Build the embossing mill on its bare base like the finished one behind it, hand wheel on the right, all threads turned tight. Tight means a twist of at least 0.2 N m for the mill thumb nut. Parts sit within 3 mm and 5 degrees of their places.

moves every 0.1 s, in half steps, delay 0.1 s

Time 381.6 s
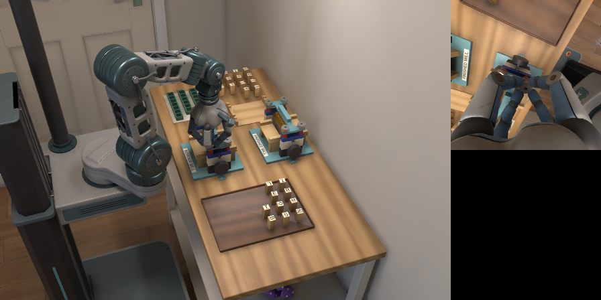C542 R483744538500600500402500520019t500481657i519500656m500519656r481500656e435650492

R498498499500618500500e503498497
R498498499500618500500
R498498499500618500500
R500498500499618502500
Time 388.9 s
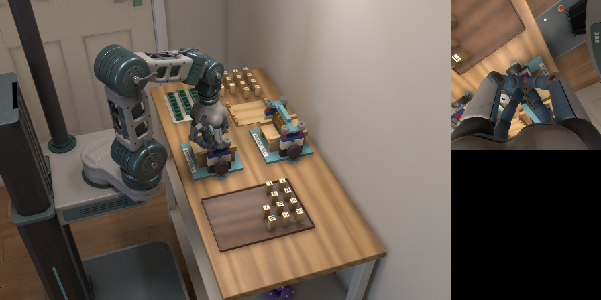C542 R483745538501600500449500586019t500480656i519500657m500519657r481500657e436649492

R499498497500618500500
R498498499500618500500
R498498499500618500500i484500492m500484492r517500491
R498498499500618500500
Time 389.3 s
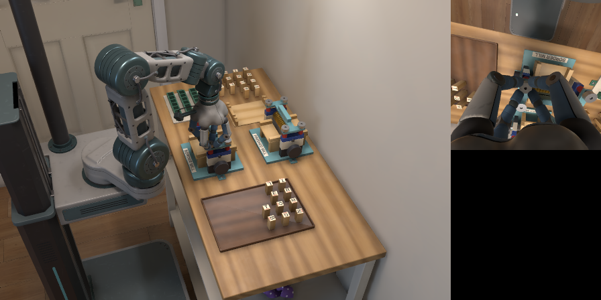C542 R483745538500600500539500592019t500480656i519500657m500519657r481500657e436649492

R498498499500616500500t500510495i483500491m500483491r518500490
R498498499502616501500
R498498499502618501500
R498498499500618500500
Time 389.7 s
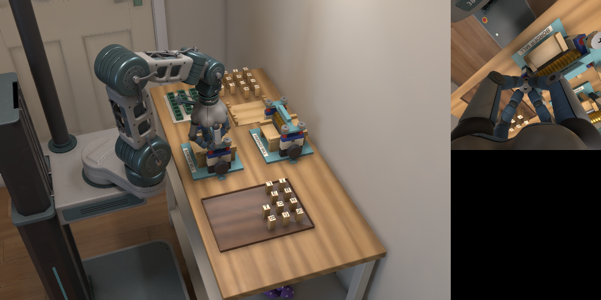C542 R483745538500600500594500533019t500480656i519500657m500519657r481500657e436650492

R498498499500616500500
R498498499500616500500
R498498499500618500500
R497498501500618500500
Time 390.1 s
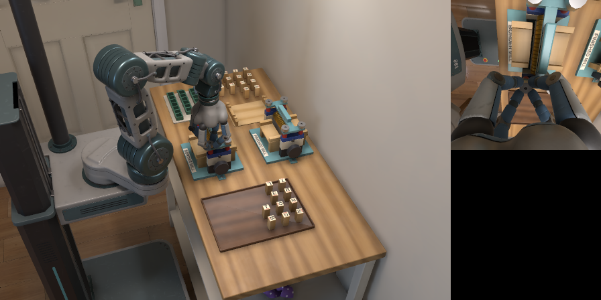C542 R483745538500600500588500452019t500480656i519500657m500519657r481500657e435650493

R497498501500618500500e501498498
R497498501502616501500
R497498501502616501500
R499498502500618500500t500505498i491500496m500491496r509500496
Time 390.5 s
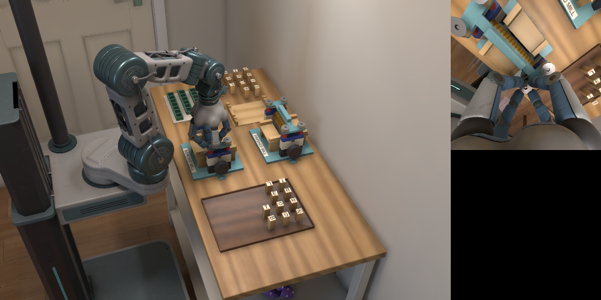C542 R483745538500600500522500403019t500480656i519500657m500519657r481500656e435650493

R499498502500618500500t500501500i499500500m500501500r499500500
R499498502500592500500t500498500i502500500m500502500r498500500
R500498500500548500500t500496500i504500500m500504500r496500500
hold
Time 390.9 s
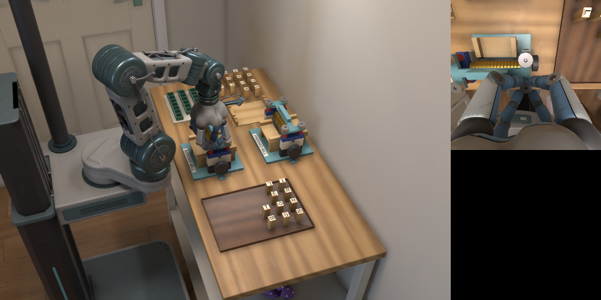C542 R483745538500600500453500412022t500480657i520500657m500520657r480500657e434650493

Rt500498500
Rt500499500i503500500m500503500r497500500
R500500500500492500500t500498500
R500496500500452500500m500502500
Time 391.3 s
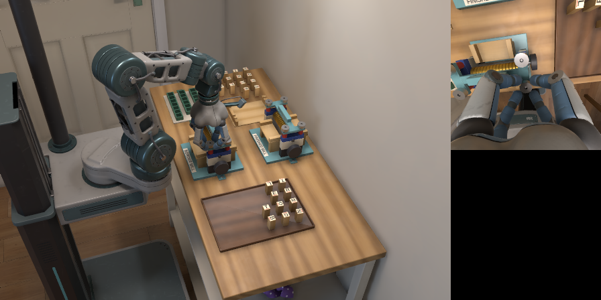C542 R483744538500600500442500418029t500476657i524500657m500524657r476500657e434650493

R500492500500410500500t500498501r499500501
R500494500500388500500t500499501
R500496500500384500500i501500500m500501500
R500498500500382500500
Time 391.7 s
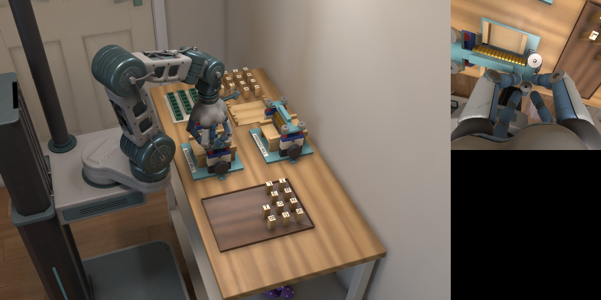C542 R483743538500600500491500400033t500473657i526500657m500526657r474500657e434650493

R500498500500382500500
R500500500500384500500
R500500500500384500500
R500500500500382500500
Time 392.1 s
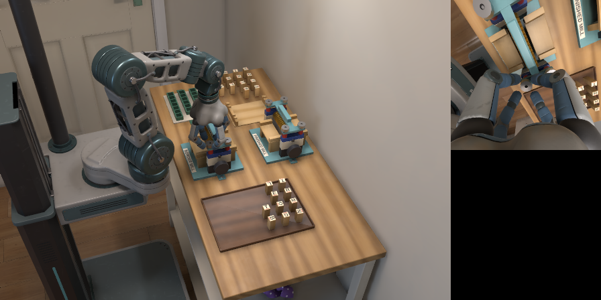C542 R483743538500600500560500420034t500473658i527500657m500526657r474500658e434650492

R500500500500382500500
R500500500500384500500
R500500500500384500500
R500500500500382500500
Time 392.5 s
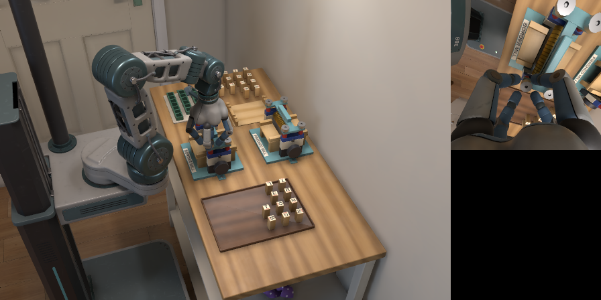C542 R483743538500600500600500491034t500473658i527500657m500526657r474500658e435650492

R500500500500382500500
R500500500500382500500
R500500500498384499500
R500500500498384499500
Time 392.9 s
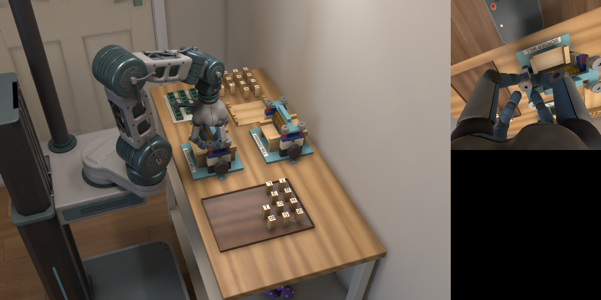C542 R483743538500600500573500568034t500473658i527500657m500526657r474500658e435650492

R500500500500384500500
R500500500500382500500
R500500500500382500500
R499500502500382500500
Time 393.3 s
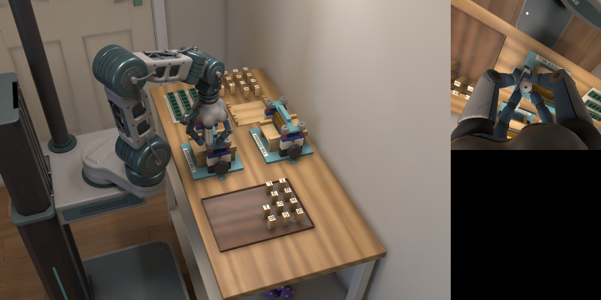C542 R483743538500600500488500599034t500473658i527500657m500526657r474500658e435650492

R500500500500384500500
R500502500500384500500
R500504500500384500500
R500506500501382498500
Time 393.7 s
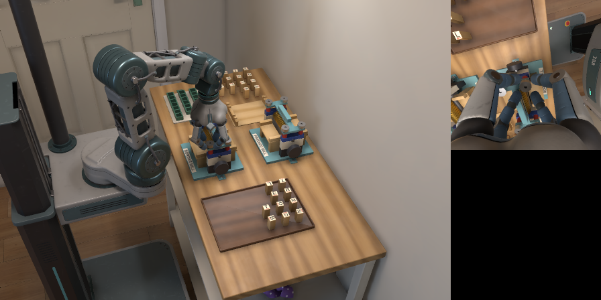C542 R483743538500600500419500558034t500473658i527500657m500526657r474500658e435650492

R500506500501382498500t500505500i496500500m500496500r506500500
R500504500500382500500
R500500500500390500500t500505500i496500501
R500500500500430500500t500503500i496500501m500496501
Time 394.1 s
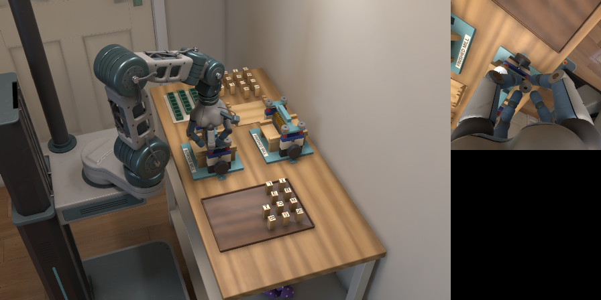C542 R483745538500600500402500478028t500477658i524500657m500524657r478500658e436649492

R498500499500472500500t500504498i495500498m500495498r507500497
Rt500509495i488500493m500488494r514500493
Ri488500493r515500492
Rr514500493
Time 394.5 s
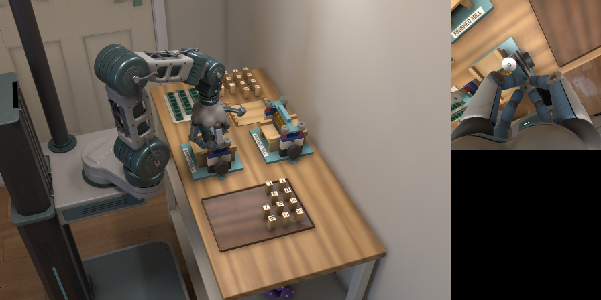C542 R483745538500600500414500448022t500479657i521500657m500520657r480500657e436649492

R500498500500526500500t500511495i485500492m500486493r517500491
R500498500500570500500t500512494i483500491m500485492r519500490
R500498500500604500500
R498498499498616499500i484500492
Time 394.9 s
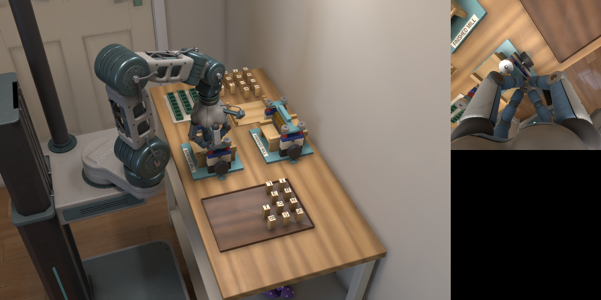C542 R483745538500600500408500460020t500480656i520500656m500519656r481500657e436649492

R498498499498618499500t500511495
R498498499500618500500
R498498499500618500500e502498494
R498498499500616500500
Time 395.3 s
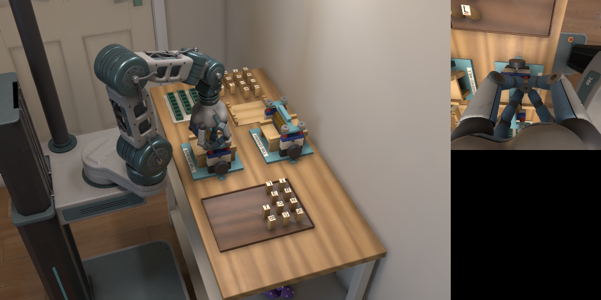C542 R483745538500600500413500549020t500480656i520500656m500519656r481500657e435650493

R498498499500616500500
R498498499500618500500
R498498499500618500500
R498498499500618500500
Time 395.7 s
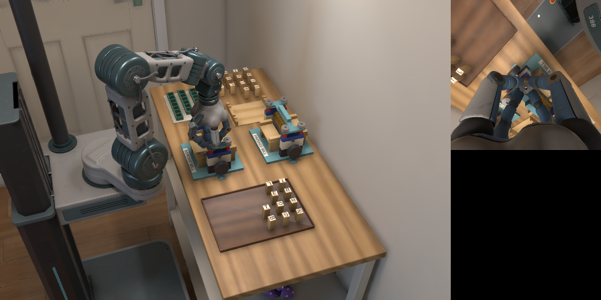C542 R483745538500600500478500597020t500480656i520500656m500519656r481500657e436649492

R498498499501616503500
R498498499502616501500
R498498499500618500500
R498498499500618500500
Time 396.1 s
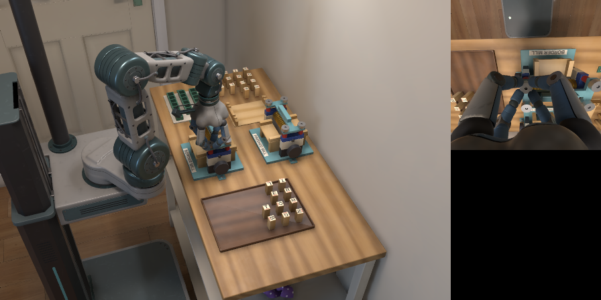C542 R483745538500600500557500582019t500481656i520500656m500519656r481500657e436650492

R498498499500618500500
R497498501500618500500
R499498502500618500500
R500498500502616501500
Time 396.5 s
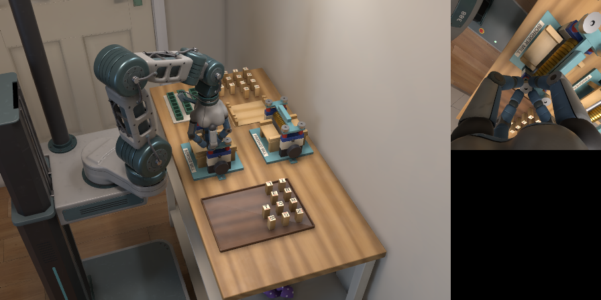C542 R483745538500600500599500512019t500481656i520500656m500519656r481500657e436650492

R500498500502616501500
R500498500500618500500
R500498500500618500500e501498496
R500498500500618500500
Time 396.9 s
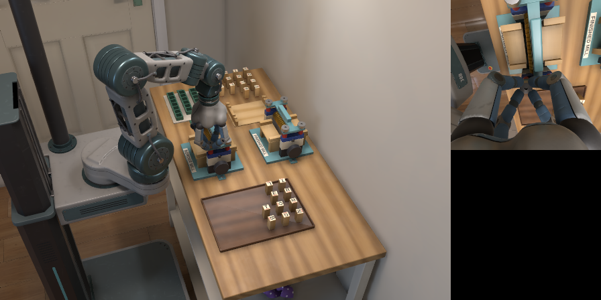C542 R483745538500600500582500443019t500481656i520500656m500519656r481500657e435650493

R500498500501618498500
R500498500500618500500
R500498500500616500500t500506498i492500497m500493497r510500496
R500498500500616500500t500499500i501500500m500499500r501500500
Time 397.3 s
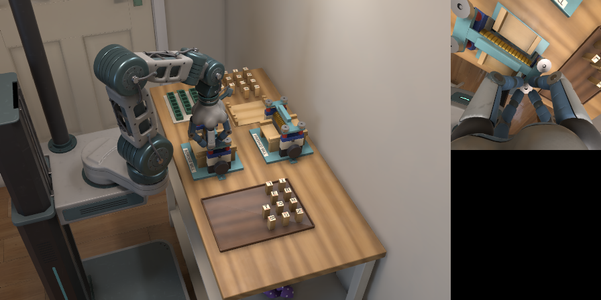C542 R483745538500600500501500400019t500481656i520500656m500519656r481500657e435650493

R500498500500592500500t500498500i502500500m500502500r498500500
R500498500500548500500t500496500i504500500m500504500r496500500
R500498500500514500500
Ri502500500m500502500r496500500
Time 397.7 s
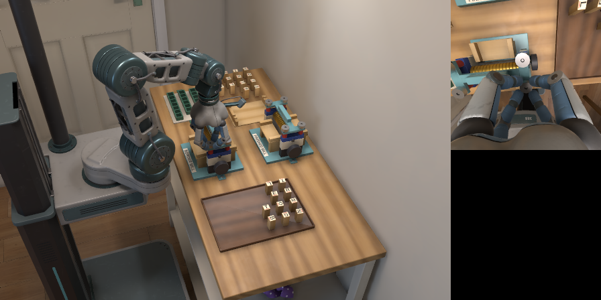C542 R483745538500600500444500417023t500479657i522500657m500521656r480500657e435650493

Rt500498500i501500500m500502500r497500500
R500500500500492500500i502500500m500502501r497500500
R500498500500452500500t500498501i502500501m500502501
R500494500500408500500m500502501
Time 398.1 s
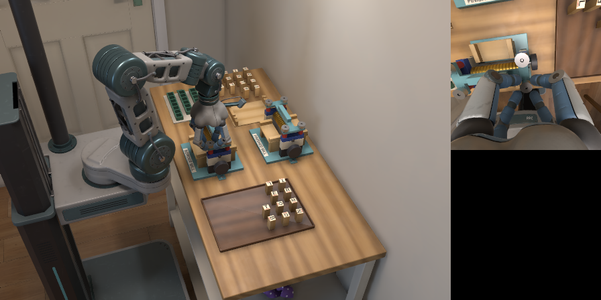C542 R483745538500600500444500417030t500475657i525500657m500524656r475500657e435650493

R500494500500384500500
R500496500500378500500
R500498500500376500500
R500498500500378500500
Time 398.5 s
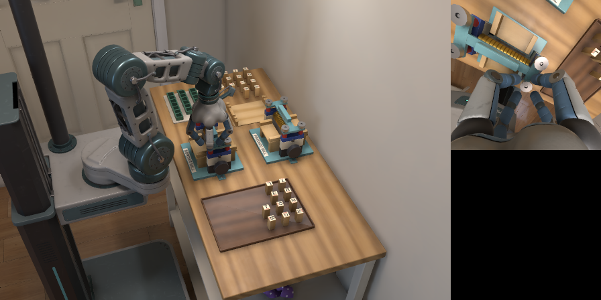C542 R483744538500600500514500401033t500474658i526500658m500526657r474500657e435650493

R500500500500378500500
R500500500500378500500
R500500500500378500500
R500500500500378500500
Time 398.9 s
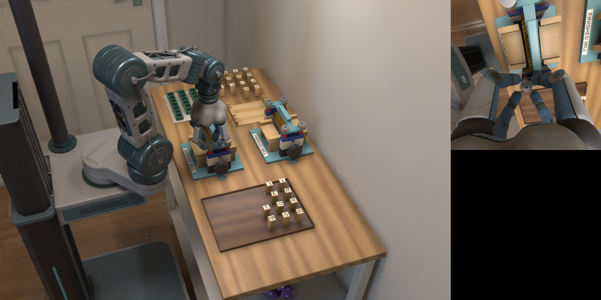C542 R483743538500600500585500448033t500474658i527500658m500526657r474500657e435650492

R500500500500378500500
R500500500500378500500
R500500500500378500500
R500500500500378500500
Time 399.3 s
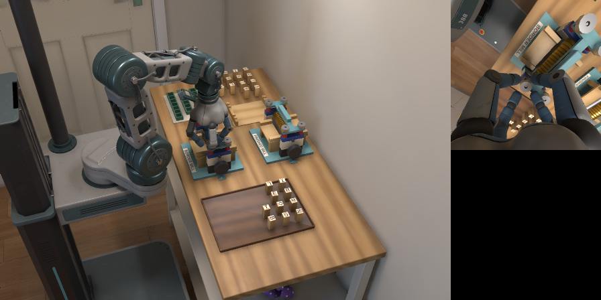C542 R483743538500600500598500521033t500474658i526500658m500526657r474500657e435650492

R500500500500378500500
R500500500500378500500
R500500500500378500500
R500500500498378499500
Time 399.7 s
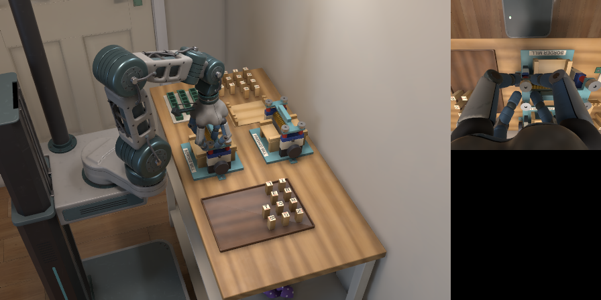C542 R483744538500600500537500593033t500474658i526500658m500526657r474500657e435650492

R500500500498378499500
R500500500500378500500
R500502500500378500500
R500504500500378500500
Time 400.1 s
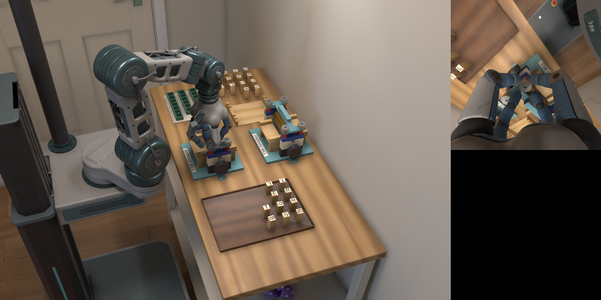C542 R483744538500600500453500588033t500474658i526500658m500526657r474500657e435650492

R500506500500378500500
R500506500500378500500t500506500i495500500m500496500r505500500
R498504499500378500500
R498502499500386500500t500506500i494500500m500495500r504500500
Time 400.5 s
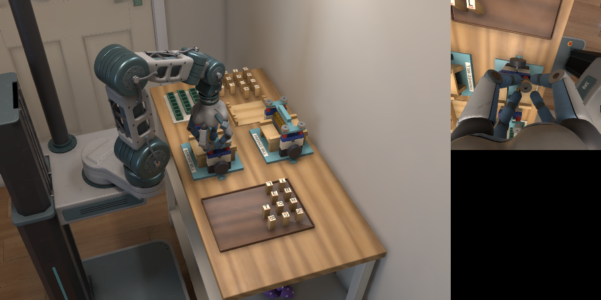C542 R483745538500600500402500520031t500475658i526500658m500525657r475500657e436650492

R500500500501428498500t500502500i495500500m500495500r505500500
R500500500501472498500t500502499i498500499m500498500r502500500
Rt500508496i490500495m500491496r510500496
Rt500515492i480500489m500482490r519500489
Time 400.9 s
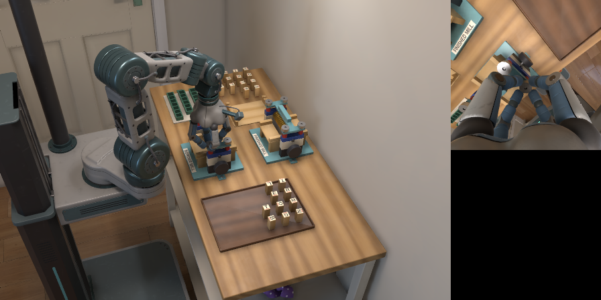C542 R483745538500600500406500467022t500479658i521500658m500520657r479500658e436650492

Rt500512494i484500491m500485492r516500491
R500498500500522500500
R500498500500564500500t500512494i483500491m500485492r516500491
R500498500500596500500t500513494i482500490m500484491r518500490
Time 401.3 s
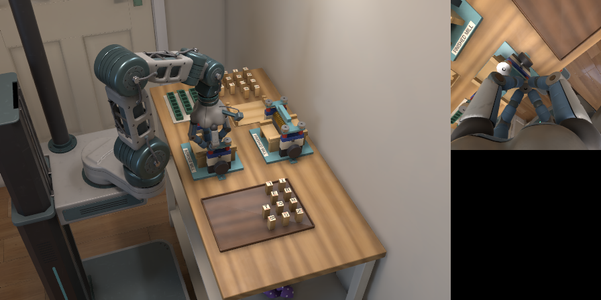C542 R483745538500600500404500472019t500481657i519500657m500519656r481500657e436650492

R500498500500606500500t500515492i479500488m500480489r521500488
R500498500500608500500t500517491i476500486m500477487r524500486
R500498500500608500500t500519490i473500484m500475485r527500484
R500498500500608500500i473500483m500475484r527500483
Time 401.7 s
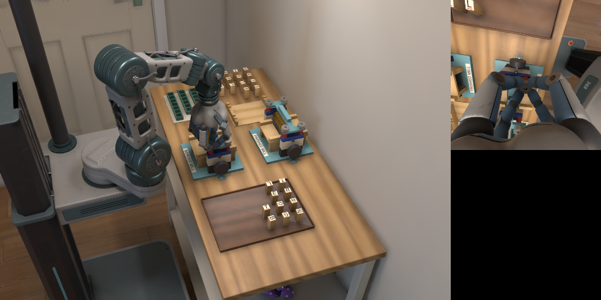C542 R483745538500600500409500542018t500481657i519500656m500518656r481500656e436650492

R500498500500608500500e503496497
R500498500500610500500i473500484
R498498499502610501500
R500498500500608500500
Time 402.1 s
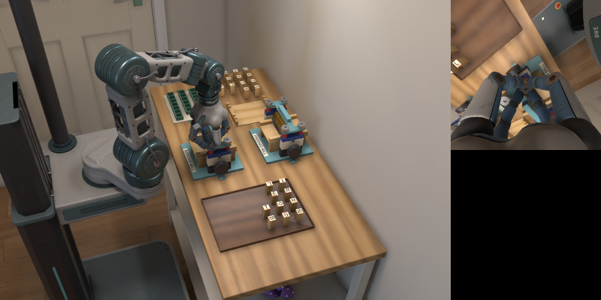C542 R483745538501600500464500593018t500481657i518500656m500518656r481500656e436649492

R498498499500608500500
R498498499500608500500
R498498499502608501500
R498498499500608500500
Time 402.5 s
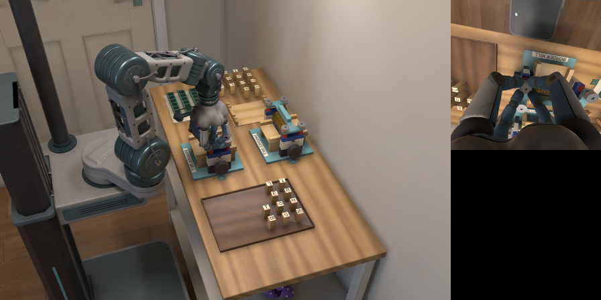C542 R483745538500600500531500595018t500481657i518500656m500518656r481500656e436649492

R498498499500608500500
R498498499500608500500
R498498499500608500500
R498498499500608500500
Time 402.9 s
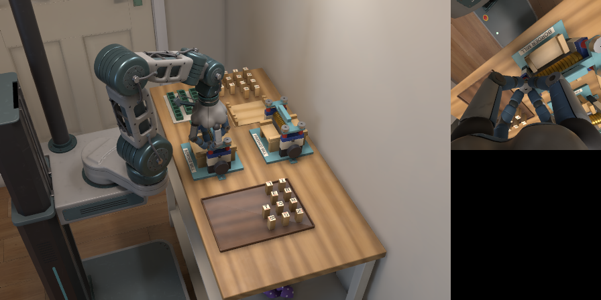C542 R483745538500600500593500538018t500481657i518500656m500518656r481500656e436650493

R498498499500608500500e501498496
R498498499502608501500
R498498499502608501500
R498498499500608500500
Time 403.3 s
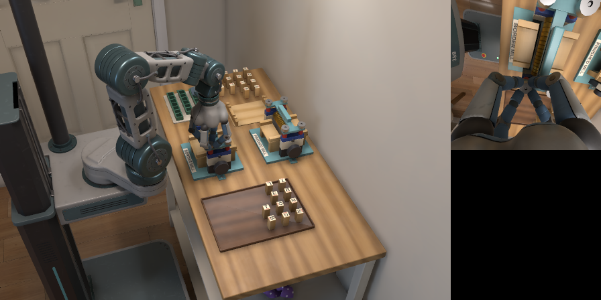C542 R483745538500600500593500463018t500481657i518500656m500518656r481500656e436650493

R498498499500608500500
R498498499500586500500
R498498499500546500500
hold
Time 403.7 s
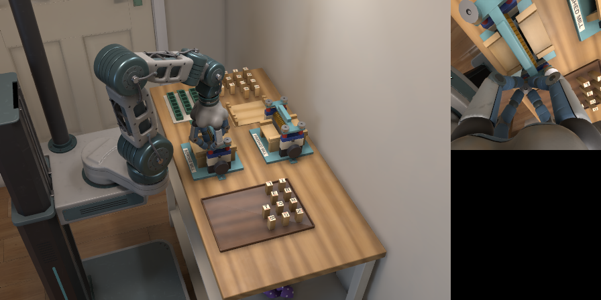C542 R483745538500600500545500411018t500481657i518500656m500518656r482500656e435650493

hold
hold
R498498499500530500500
R498498499500560500500
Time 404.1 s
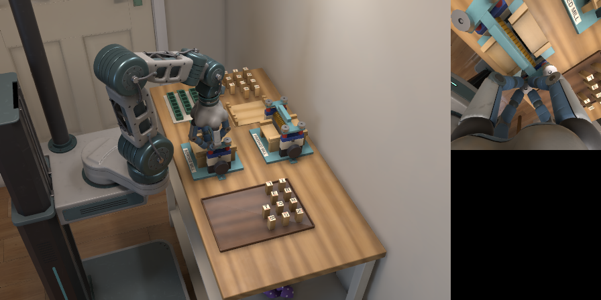C542 R483745538500600500540500408018t500481657i518500656m500518656r482500656e435650493

R498498499500574500500
R498498499500572500500
R498498499500548500500
hold
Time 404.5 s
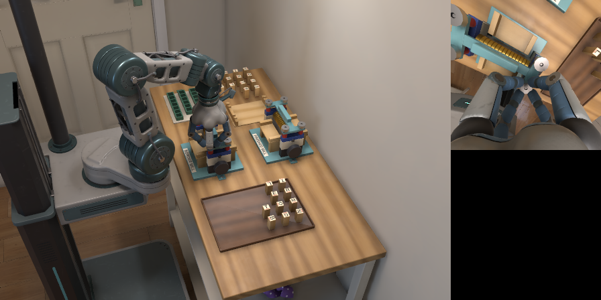C542 R483745538500600500496500400018t500482657i519500657m500518656r482500656e435650493

Rt500517491m500475485
hold
hold
R500498500500544500500
R500498500499578502500e504498500
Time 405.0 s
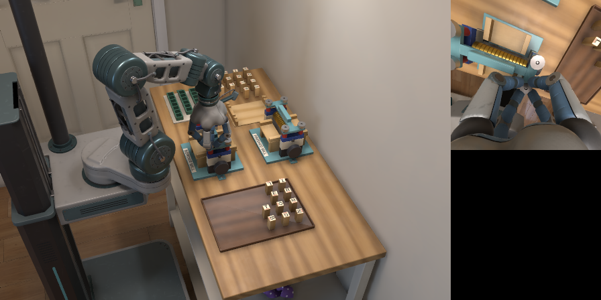C542 R483745538500600500488500401018t500482657i519500657m500518656r482500656e435650493

R500498500499564502500
R498498499500528500500
hold
hold
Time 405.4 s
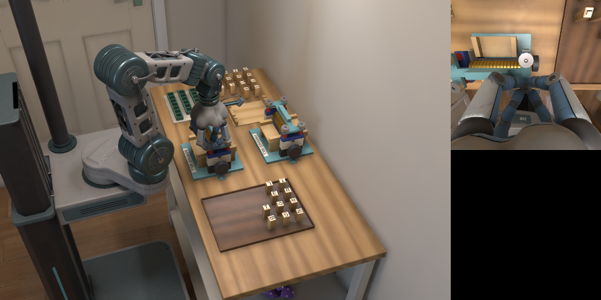C542 R483745538500600500454500411018t500481657i519500657m500519656r482500656e435650493

Rt500513494i479500488m500481489r520500489
Rt500504498i493500497m500493497r507500497
Rt500499500i501500500m500501500r499500500
Rt500497500i503500500m500503500r497500500
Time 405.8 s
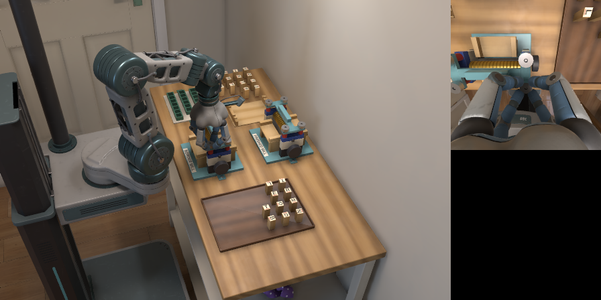C542 R483745538500600500453500412020t500480657i520500657m500519656r481500656e435650493

Rt500496500i504500500m500505500r495500500
Rt500494500i505500499m500506500r493500500
Ri505500500r495500501
Ri503500500m500503501
